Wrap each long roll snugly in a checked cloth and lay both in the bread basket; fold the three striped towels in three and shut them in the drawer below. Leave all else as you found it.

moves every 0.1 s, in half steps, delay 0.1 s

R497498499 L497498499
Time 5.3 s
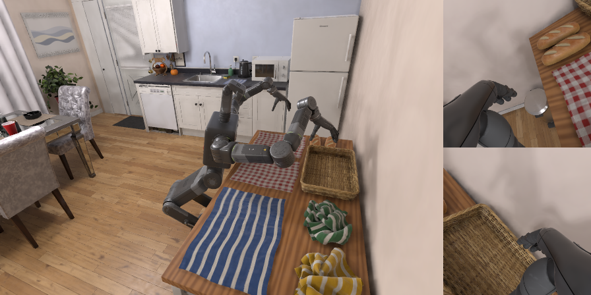C528 R624647538500600500599500487096t515488623i521606624m504606625r487607622l472604602e559636484 L599655678500600499401500512096t515512623i521394624m504394625r487393622l472396602e517646716

B498504497
B492513488
B485526476
B478538465
R493492509 L493498509 B474547458
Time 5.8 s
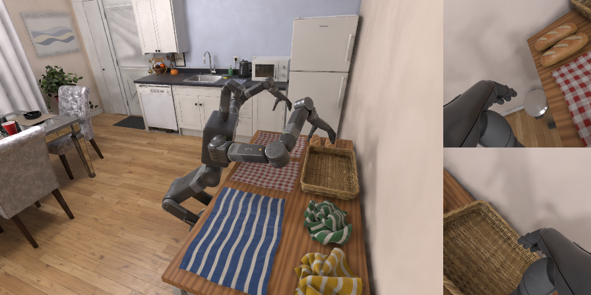C528 R616647538500600500598500481096t515488623i521606624m504606625r487607622l472604602e548636490 L601655680500600500402500519096t515512623i521394624m504394625r487393622l472396602e522647724

B471551454
B471551453
B474547457
B478540463
B483530473
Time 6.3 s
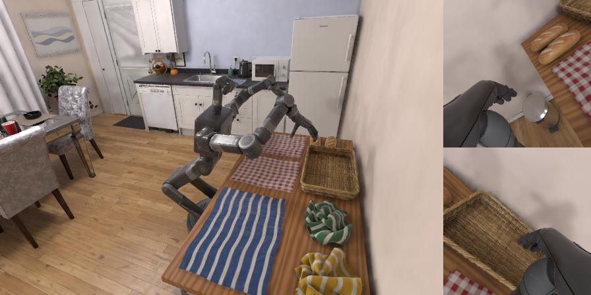C528 R597647546500600500594500465096t515488623i521606624m504606625r487607622l472604602e522636508 L605655689499600499406500534096t515512623i521394624m504394625r487393622l472396602e534645744

B491516485
hold
hold
hold
hold
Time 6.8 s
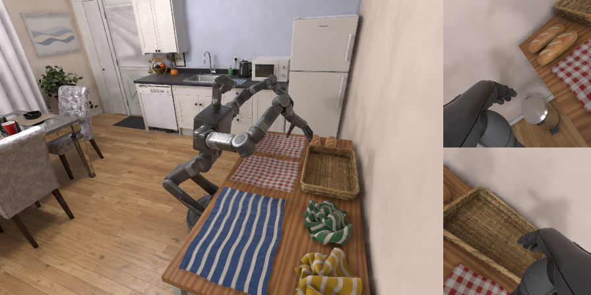C528 R595648546500600500593500463096t515488623i521606624m504606625r487607622l472604602e518636511 L606655688499600500407499537096t515512623i521394624m504394625r487393622l472396602e536645747

hold
hold
hold
hold
R497498497
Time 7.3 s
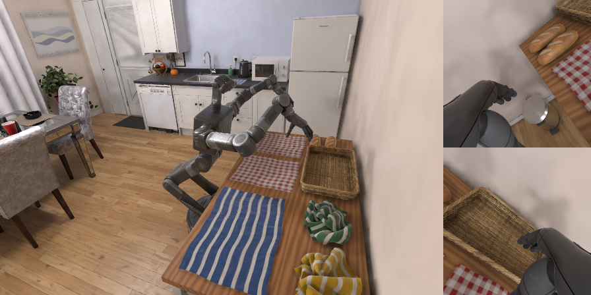C528 R595647547500600500593500463096t515488623i521606624m504606625r487607622l472604602e518636512 L606655689499600499407500537096t515512623i521394624m504394625r487393622l472396602e536645747

L500498500
L501502502498498501500
L505508502494496502500
L511514500491496504500
L516520497489494505500
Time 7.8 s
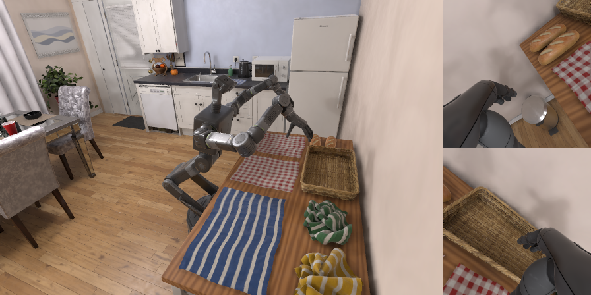C528 R595647547500600500593500463096t515488623i521606624m504606625r487607622l472604602e518636512 L608657689498600496406499535096t515512623i521394624m504394625r487393622l472396602e537648747

Re501498502 L520526496487494505500e515536494
L524534490485492506500e525548487
L529536481485494506500e532548482
L534542472484494509500e533542480
L537540460484496509500e535540476
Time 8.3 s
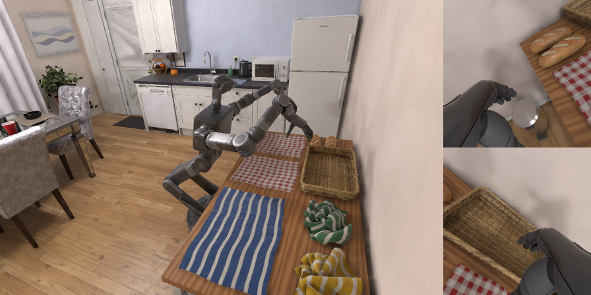C528 R595647547500600500593500463096t515488623i521606624m504606625r487607622l472604602e518636512 L615666686492598483405497530096t515512623i521394624m504394625r487393622l472396602e543658744

L538542447486498508500e543538469
L539540433488500507500e551536461
L540536420490502507500e557526454
L538530412494504507500e559518449
L535522403e561508444
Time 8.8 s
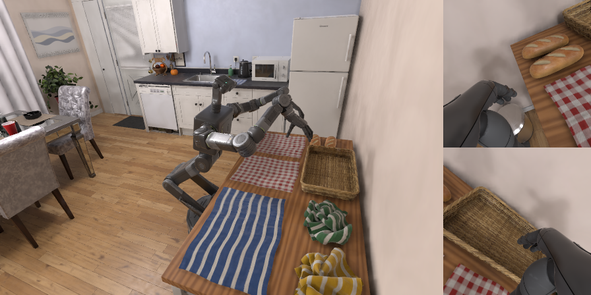C528 R595647547500600500593500463096t515488623i521606624m504606625r487607622l472604602e518636512 L625676668485595474405493531096t515512623i521394624m504394625r487393622l472396602e556665733

L532516397503506501500e563498438
L530508396506508498500e561486435
L526500398509508496500e557474434
L520492404510506493500e551466437
L518488410513506490500e546460439
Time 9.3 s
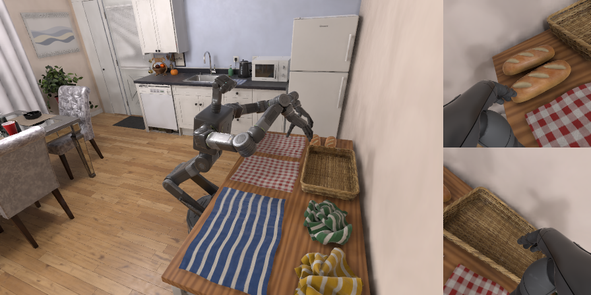C528 R595647547500600500593500463096t515488623i521606624m504606625r487607622l472604602e518636512 L633678644484597480407492536096t515512623i521394624m504394625r487393622l472396602e571661717

R497498499 L516484421515506489500e538456442
L515478433516504487500e533452445
L512476443514502487500e523454453
L512476451513500486500e519456457
L510478463512500488500e515460463
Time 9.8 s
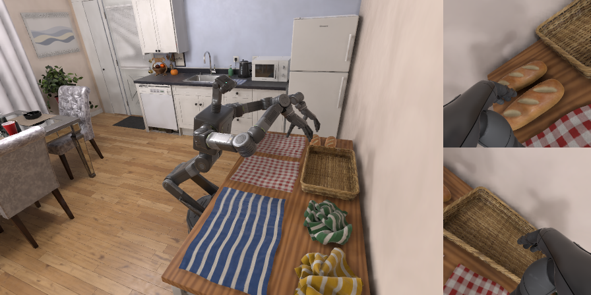C528 R595647547500600500593500463096t515488623i521606624m504606625r487607622l472604602e518636512 L637674628494600493408497538096t515512623i521394624m504394625r487393622l472396602e578649705

L508482473511500489500e510468472
L505484481508500492500e508476477
L503486486506500493500e503482486
hold
hold
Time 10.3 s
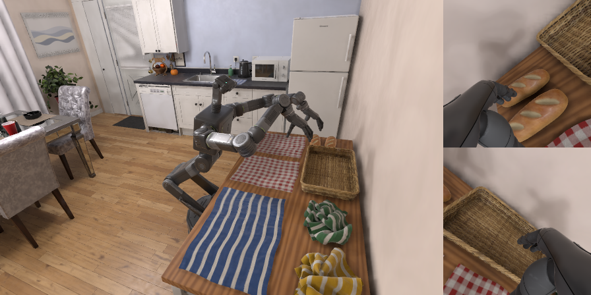C528 R595647547500600500593500463096t515488623i521606624m504606625r487607622l472604602e518636512 L640671623500600500408500538096t515512623i521394624m504394625r487393622l472396602e580643700

hold
hold
L497496499
L499498498t500498501i500502501m500503500r500503500l500502501
L505506491500498500500t500496501i500505501m500505500r500505500l500503502
L515520485500494500500t500496501m500505500r500505500
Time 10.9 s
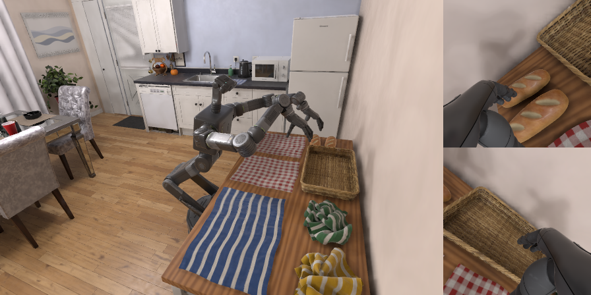C528 R595647547500600500593500463096t515488623i521606624m504606625r487607622l472604602e518636512 L640671623500600500407500538096t515510624i521397625m504396625r488396622l472397603e580643699

L520534481500490500500t500494501i500505500m500505500r500505500
L520544481500488500500t500494501i500502500m500501500l500503502
L512550486t500485502i500507501m500503500
L503554492499494498500t500498500i500502500m500501500r500501500
L498552496t500492501i500506501m500504500
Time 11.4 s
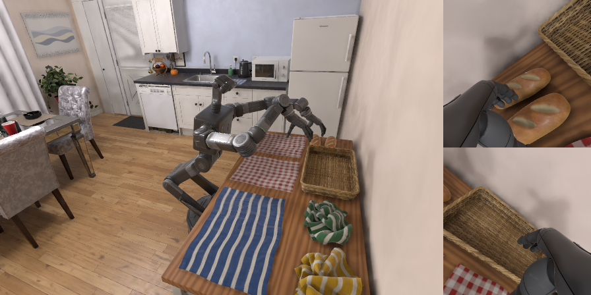C528 R595647547500600500593500463096t515488623i521606624m504606625r487607622l472604602e518636512 L644683619500600500405500531079t515497626i521405626m504401625r488401622l472401605e582648695

L497548499t500507499i500497500m500501500
L497540499
L496532500m500499500
Li500499499
L498504501
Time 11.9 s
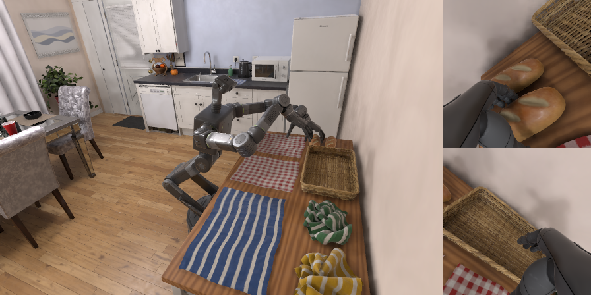C528 R595647547500600500593500463096t515488623i521606624m504606625r487607622l472604602e518636512 L644693619500600500405500530087t515504625i521402626m504402625r488401622l472401605e581653696

hold
L498498501
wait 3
L496494500
hold
hold
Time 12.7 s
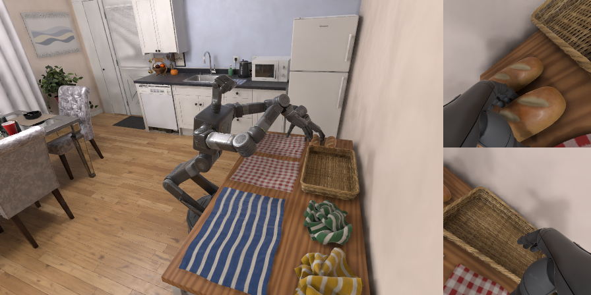C528 R595647547500600500593500463096t515488623i521606624m504606625r487607622l472604602e518636512 L644692619500600500405500530087t515504625i521402625m504402625r488401622l472401605e581653696

L498496501
hold
hold
Lt500497499i500507500m500505500r500505500l501502501
hold
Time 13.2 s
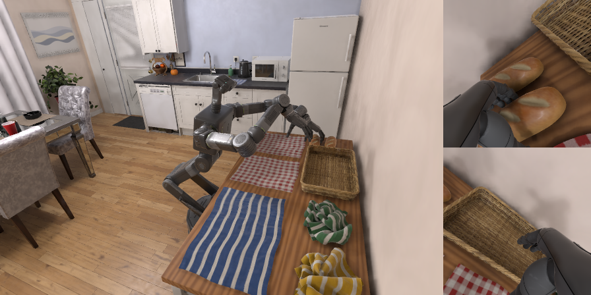C528 R595647547500600500593500463096t515488623i521606624m504606625r487607622l472604602e518636512 L644692619500600500405500530085t515503625i521403625m504403625r488402622l472402605e581653696

Lt500496499i500501500m500505500r500505500l500502501
Lt500494500m500505500r500505500l500504502
Lt500493500m500505500r500505500
Lt500493500m500505500r500505500l500504502
Lt500494500m500499500r500505500l500504502
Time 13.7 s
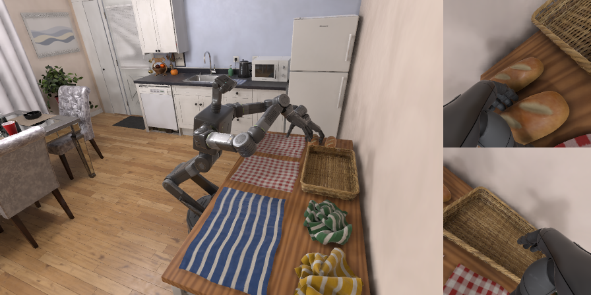C528 R595647547500600500593500463096t515488623i521606624m504606625r487607622l472604602e518636512 L644692619500600500405500530072t515494624i521404625m504410625r488411621l472407608e581653696

Lt500494500r500505500l500504501
Lt500497500i500503500m500501500r500501500l500504501
Lt500493500i500505501m500503500r500501500l500501500
Lt500491500i500506501m500504500
hold
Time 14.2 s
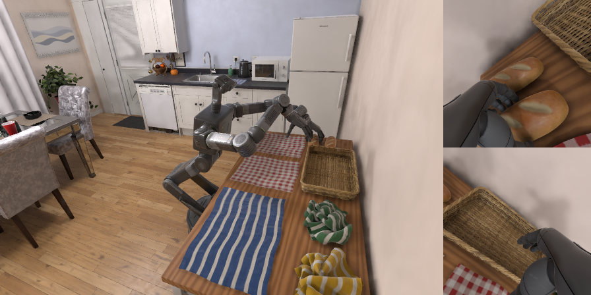C528 R595647547500600500593500463096t515488623i521606624m504606625r487607622l472604602e518636512 L644692619500600500405500530066t516491624i521409626m504410625r487412621l473415610e581653696

Lt499492500i500503500m500505500l499498499
Lt499492500r500502500
hold
Lt499492500i500503500l499497499
Lm500505500r500502500l499497498
Ll499498498
hold
Lt500492499r501502500
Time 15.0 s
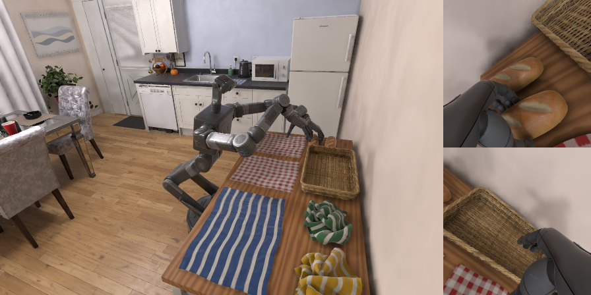C528 R595647547500600500593500463096t515488623i521606624m504606625r487607622l472604602e518636512 L644692619500600500405500530062t516489625i521411626m504412626r487413622l472416610e581653696

hold
L497494499
L496474500t500492499i500503500m500505499r500502500l500501500e501484497
L496454500
L491440499
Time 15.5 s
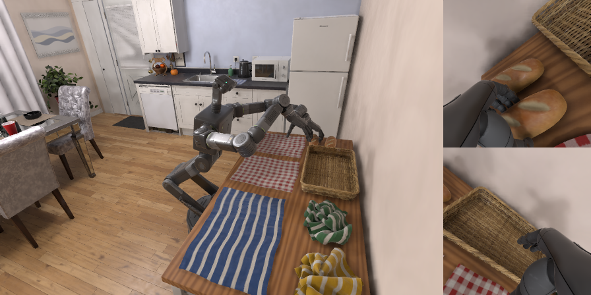C528 R595647547500600500593500463096t515488623i521606624m504606625r487607622l472604602e518636512 L644688619500600500405500530060t516487624i521412626m504413625r488414622l472416609e581650696

L485442500
L468454503500504500500
L451470503t499492500i500504500m500506500r500502500
L431480506501504502500
L418484507501504502500e488492533
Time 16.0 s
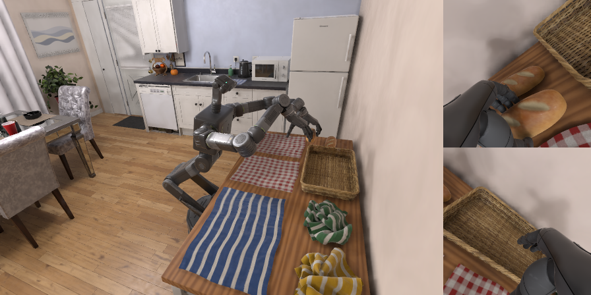C528 R595647547500600500593500463096t515488623i521606624m504606625r487607622l472604602e518636512 L635679620500600500405500532058t516487624i521413626m504414626r488415622l472416609e580647699

L410488508500506500500e486490534
L407492507
L414496506500504500500
L421500508501504502500t500492499r500502500l500502500
L425508508
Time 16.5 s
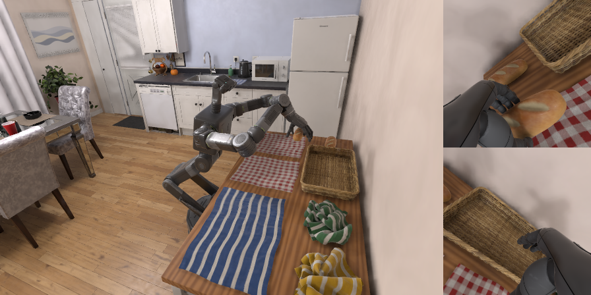C528 R595647547500600500593500463096t515488623i521606624m504606625r487607622l472604602e518636512 L614678622501600499407501536057t516486625i521414626m504415626r488416622l472416609e577646708

L427512507501502502500
L427520507
L427524507500504500500e492504512
L433526507e493504514
L440524506t500492499i500504500m501505499
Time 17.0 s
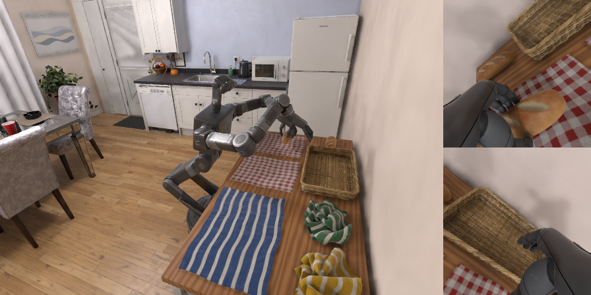C528 R595647547500600500593500463096t515488623i521606624m504606625r487607622l472604602e518636512 L596683624500600499407501538057t516486624i521414626m504415626r488416622l472418609e574647712

L450524506501502502500
L463518505
L479510502
hold
L497498499
